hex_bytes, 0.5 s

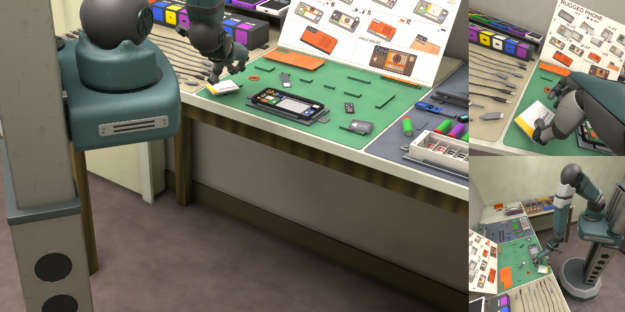R -18 730 1582, -18 91 36, 75 -11 65, 29, tips 15 16 113, 16 77 113, 6 43 73. Base. Camera 767, 0 51 86, 100 0 0

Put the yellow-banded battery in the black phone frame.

7F881480281E562450A5B8008087E78067FF7FC7FF7FF807800800800
